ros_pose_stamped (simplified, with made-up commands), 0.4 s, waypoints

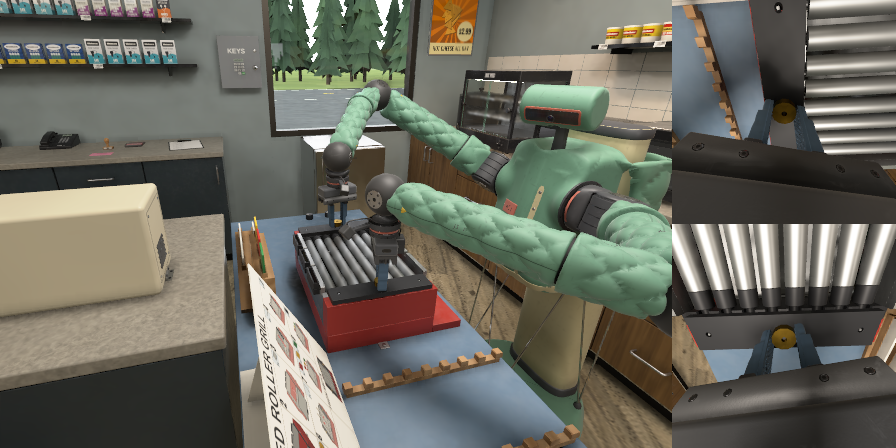R 737 -126 157, 0 0 -100, 98 19 0, 29. L 737 234 158, 0 0 -100, -29 -96 0, 28. Base. Camera 1038 898 613, -26 -88 -40, -96 28 0
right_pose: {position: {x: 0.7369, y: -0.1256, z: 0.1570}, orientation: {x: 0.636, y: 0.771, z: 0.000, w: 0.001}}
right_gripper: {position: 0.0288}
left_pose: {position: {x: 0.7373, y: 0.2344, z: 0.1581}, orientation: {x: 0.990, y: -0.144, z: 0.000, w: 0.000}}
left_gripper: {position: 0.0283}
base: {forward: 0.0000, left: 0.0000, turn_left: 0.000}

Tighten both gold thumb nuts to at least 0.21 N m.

right_pose: {position: {x: 0.7372, y: -0.1248, z: 0.1576}, orientation: {x: 0.792, y: 0.611, z: 0.000, w: 0.000}}
right_gripper: {position: 0.0438}
left_pose: {position: {x: 0.7381, y: 0.2340, z: 0.1584}, orientation: {x: 0.933, y: -0.360, z: -0.002, w: 0.001}}
left_gripper: {position: 0.0383}
base: {forward: 0.0001, left: 0.0000, turn_left: 0.000}
